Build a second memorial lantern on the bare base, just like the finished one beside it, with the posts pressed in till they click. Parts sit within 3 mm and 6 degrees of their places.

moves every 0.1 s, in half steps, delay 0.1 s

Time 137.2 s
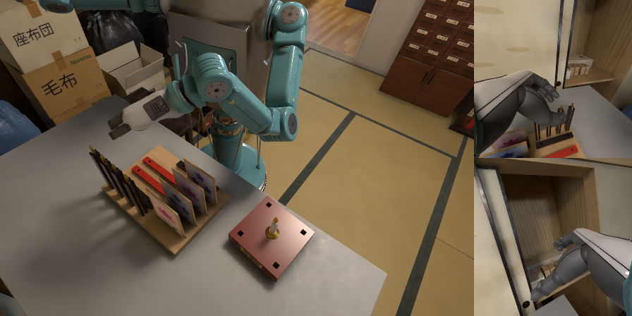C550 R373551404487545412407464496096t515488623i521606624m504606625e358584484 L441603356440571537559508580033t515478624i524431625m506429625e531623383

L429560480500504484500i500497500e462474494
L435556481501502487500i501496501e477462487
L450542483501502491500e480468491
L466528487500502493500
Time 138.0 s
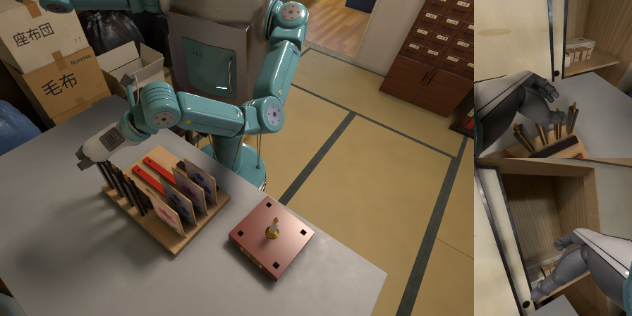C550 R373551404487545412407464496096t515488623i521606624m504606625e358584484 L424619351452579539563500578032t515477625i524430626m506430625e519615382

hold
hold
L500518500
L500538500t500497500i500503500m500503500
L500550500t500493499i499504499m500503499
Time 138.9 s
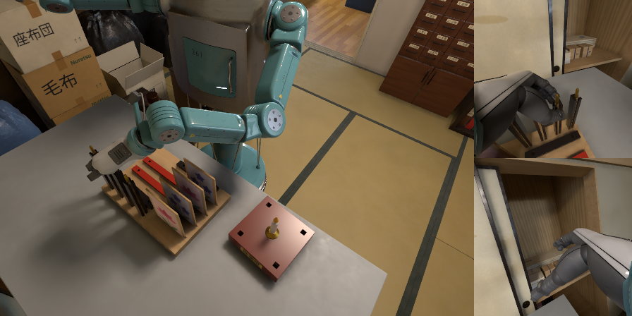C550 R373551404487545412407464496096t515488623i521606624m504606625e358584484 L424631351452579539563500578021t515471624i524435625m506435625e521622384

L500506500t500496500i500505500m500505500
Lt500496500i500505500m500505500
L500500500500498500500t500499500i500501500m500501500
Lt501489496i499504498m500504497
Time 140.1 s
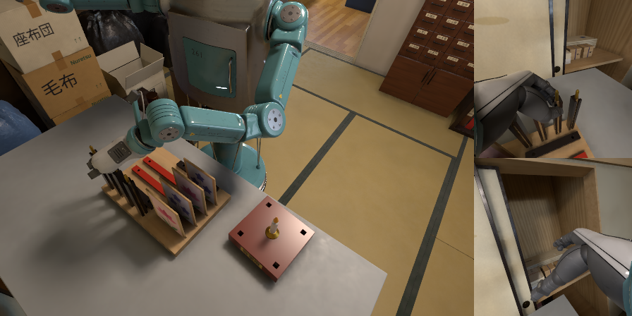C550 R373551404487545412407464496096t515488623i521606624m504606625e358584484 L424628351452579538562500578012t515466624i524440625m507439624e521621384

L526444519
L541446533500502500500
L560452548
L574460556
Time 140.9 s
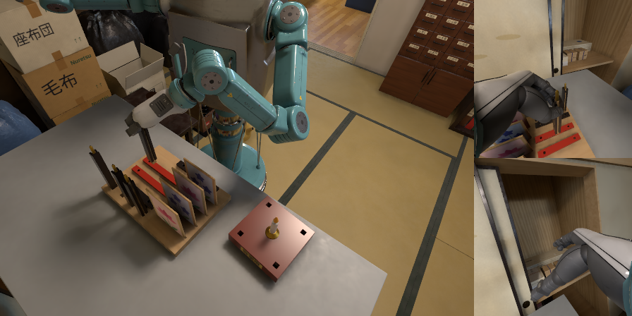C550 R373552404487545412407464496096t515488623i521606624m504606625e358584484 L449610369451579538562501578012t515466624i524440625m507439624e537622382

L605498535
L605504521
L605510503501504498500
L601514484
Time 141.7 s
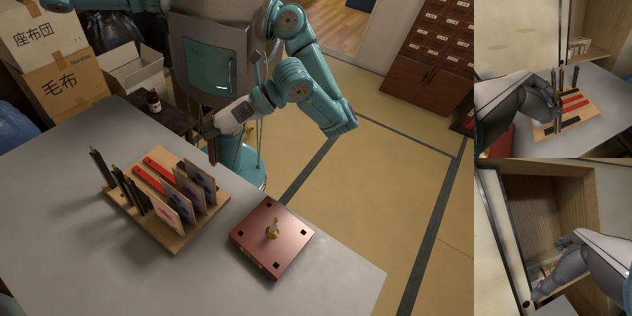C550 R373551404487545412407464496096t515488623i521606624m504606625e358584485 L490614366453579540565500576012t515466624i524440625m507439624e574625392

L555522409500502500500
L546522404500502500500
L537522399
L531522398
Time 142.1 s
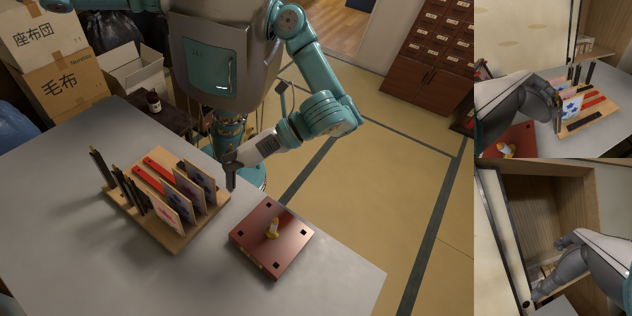C550 R373551404487545412407464496096t515488623i521606624m504606625e358584485 L501619346454578541566499575012t515466624i524440625m507439624e577623392

L526520402
L520518410498500499500
L513514429
L507510451
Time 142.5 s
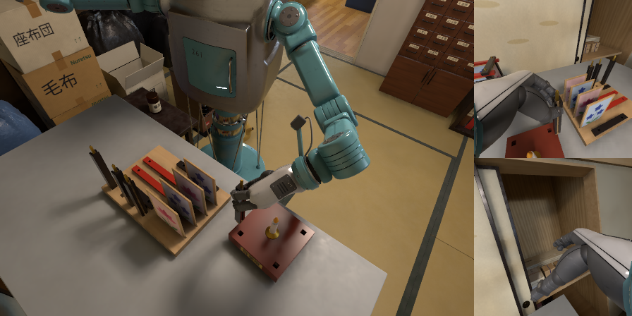C550 R373551404487545412407464496096t515488623i521606624m504606625e358584484 L507623327454578542566499575012t515466624i524440625m507439624e569617385

L503504474499500497500
hold
L500500500498500499500
L500500500
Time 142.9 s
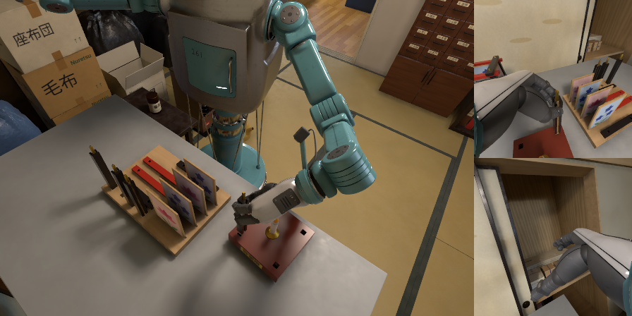C550 R373551404487545412407464496096t515488623i521606624m504606625e358584484 L508624322455579542567499574012t515466624i524440625m507439624e565614382

hold
hold
L497502501500498500500
L497504501
L497504501500498500500
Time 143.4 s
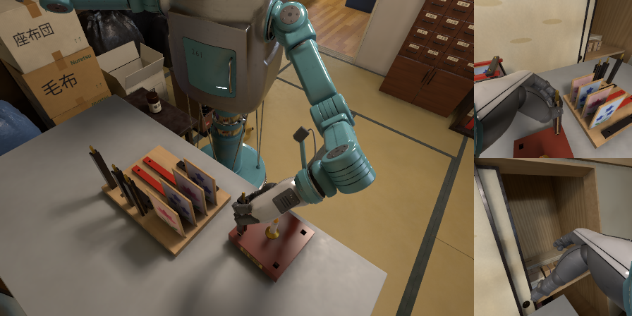C550 R373551404487545412407464496096t515488623i521606624m504606625e358584484 L507624322454579541566499575012t515466624i524440625m507439624e565614382

L500506500
L500510500
L500512500
hold
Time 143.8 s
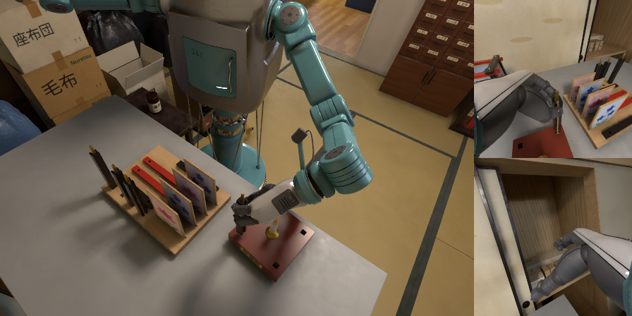C550 R373551404487545412407464496096t515488623i521606624m504606625e358584484 L507625322454579541566499575012t515466624i524440625m507439624e565615383

hold
hold
hold
hold
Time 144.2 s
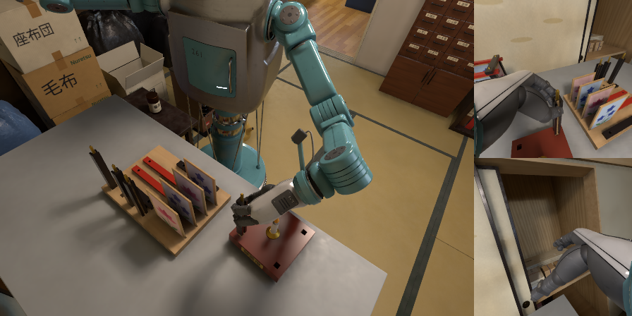C550 R373551404487545412407464496096t515488623i521606624m504606625e358584484 L507625322454579541566500576012t516466624i524439625m507439624e565615383

hold
hold
hold
hold
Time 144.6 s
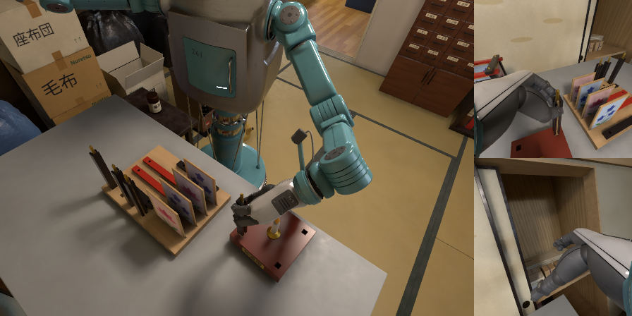C550 R373552404487545412407464496096t515488623i521606624m504606625e358584484 L507625322454579541566500576012t516466624i524439625m507439624e565615383

hold
hold
L500498500
L500490500
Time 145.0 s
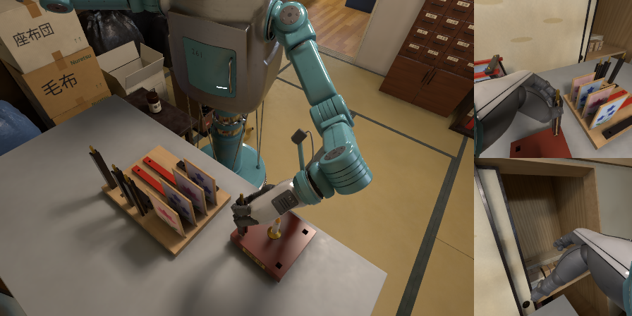C550 R373551404487545412407464496096t515488623i521606624m504606625e358584484 L507625322454579541566500575012t516466624i524439625m507439624e565615383

L500488500
hold
hold
L500500500
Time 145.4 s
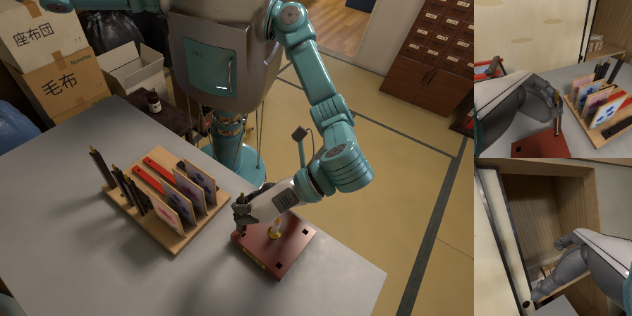C550 R373551404487545412407464496096t515488623i521606624m504606625e358584484 L507624322454579541566499575012t515466624i524439625m507439624e565614382

hold
L507500500500498504500
L513500498499498506500
L510502499
hold
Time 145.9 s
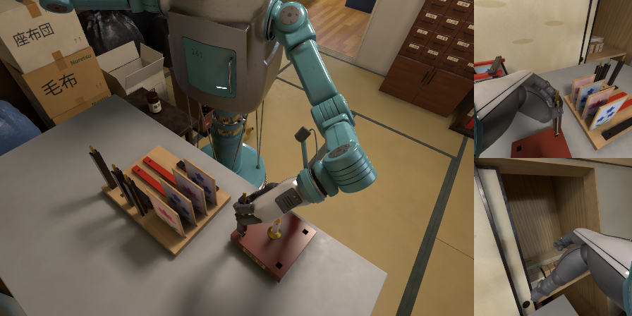C550 R373551404487545412407464496096t515488623i521606624m504606625e358584484 L508624322452578540565501576012t515466624i524439625m507439624e566615383

L500500500
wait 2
L500500500500498500500
L500502500
L502506501
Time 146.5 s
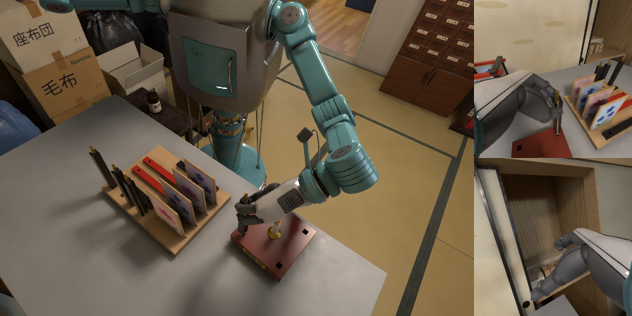C550 R373551404487545412407464496096t515488623i521606624m504606625e358584484 L509624322451578540565501576012t515466624i524439625m507439624e566615383

L502508501
L500510500
L500510500
L500508500
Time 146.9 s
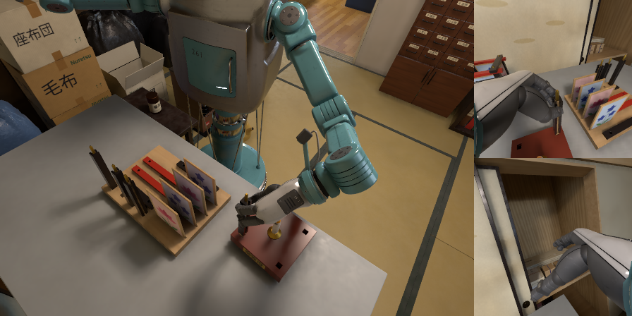C550 R373551404487545412407464496096t515488623i521606624m504606625e358584484 L509625322451578540564501577012t515466624i524439625m507439624e567616384

hold
hold
hold
L500508500t504469486i497517493m498514494
L500516500t505467484m498515493
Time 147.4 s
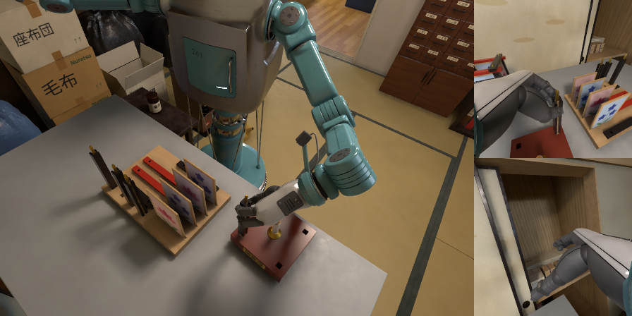C550 R373551404487545412407464496096t515488623i521606624m504606625e358584484 L509626322451578540564501577012t515466624i524439625m507439624e567617384

L500520500i497518492
L500520500
L500522500
L500530500
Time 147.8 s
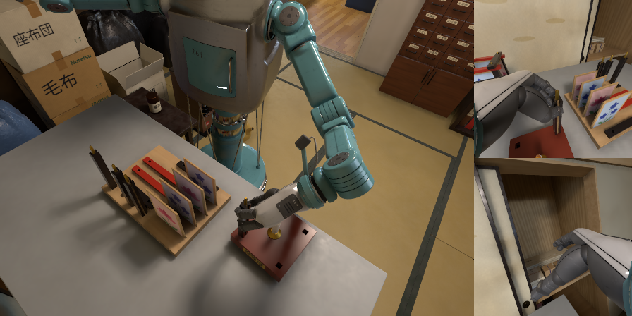C550 R373551404487545412407464496096t515488623i521606624m504606625e358584484 L509629322451578539564502577011t516466624i524439625m505439624e567618385

L500536500
L500538500t501468484i496518493m501516492
L497534501
hold
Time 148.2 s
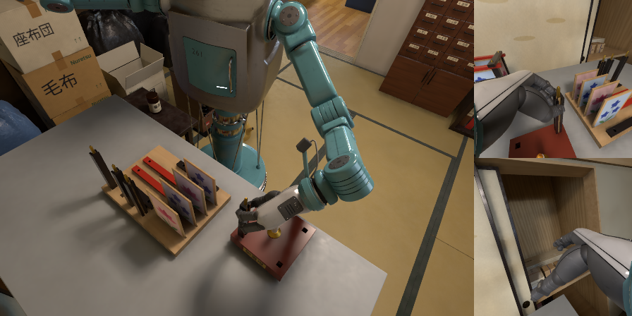C550 R373551405487545412407464496096t515488623i521606624m504606625e358584484 L510631321450577539564503577010t521465623i524439625m505441623e567619385

hold
hold
L494514503t498474489i498513495m498511495
L494506503t499491497i499504499m499504499
L494504503t500501500i500499500m500499500
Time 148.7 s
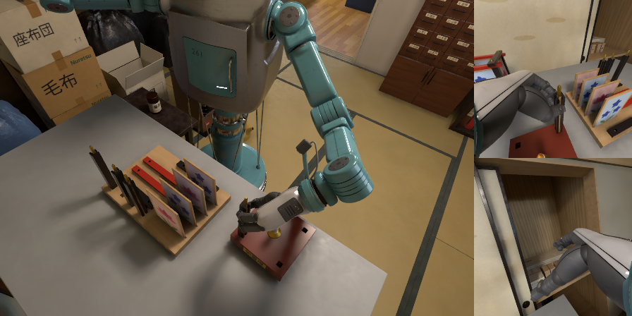C550 R373551404487545412407464496096t515488623i521606624m504606625e358584485 L510631321450578539564503577011t522466624i523440625m507441623e567619385

L495502504
L496490502t500501500i500498500m501498500
L496470502t501501500i500498500m501498500
L495448501498502499500t500505500i500494500m500494500
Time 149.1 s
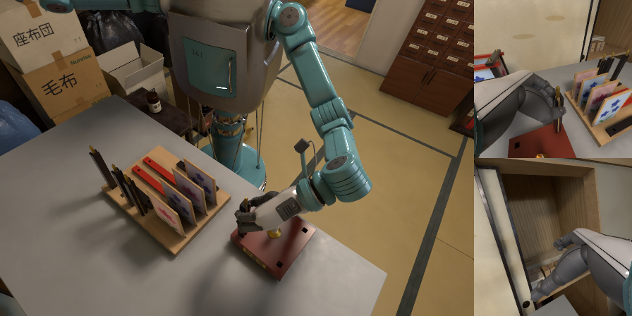C550 R373551404487545412407464496096t515488623i521606624m504606625e358584484 L509631322451578540564501576016t521469624i523438625m508438624e566619385

L491434504498504496500t497508500i500493500m499492501
L477424508494510494500t495507500
L464424514492516491500t495503500m499497501
L452434519487520486500
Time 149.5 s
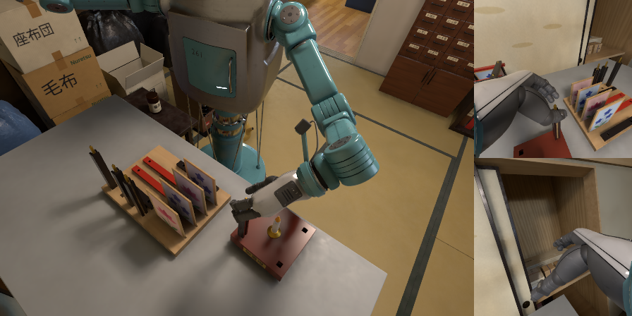C550 R373551404487545412407464496096t515488623i521606624m504606625e358584484 L507617322455580539567502574030t519476624i523431625m507431624e564612381

L447448520485524487500
L443462523483526486500t499500500
L440470523483526486500
L438478524480526486500
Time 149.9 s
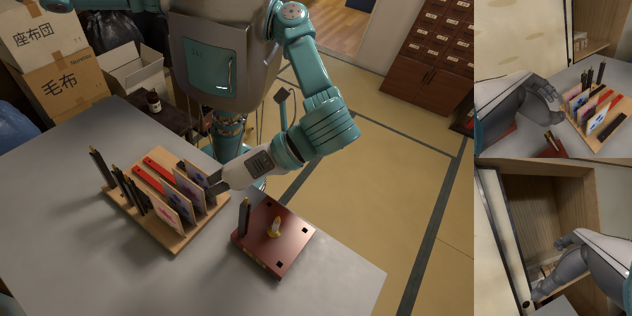C550 R373551404487545412407464496096t515488623i521606624m504606625e358584484 L496606327470588537579501562032t516477624i523430625m507430625e556604376

L438484524479528488500
L438490527479528488500
L438494527478528490500
L438498527477528491500
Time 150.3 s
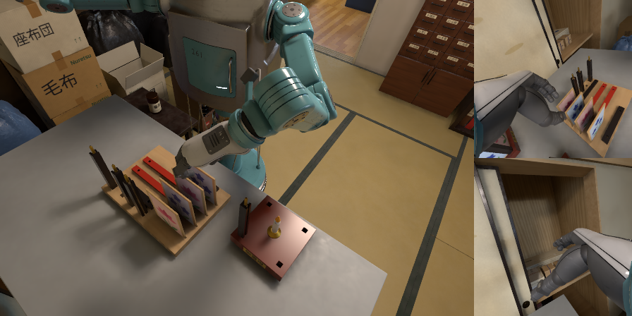C550 R373551404487545412407464496096t515488623i521606624m504606625e358584484 L484603332486595528590501544032t515477624i523430625m507430625e546599374

L441500526477526491500
L441502526478526494500
L440504528477528496500
L440508528477528496500
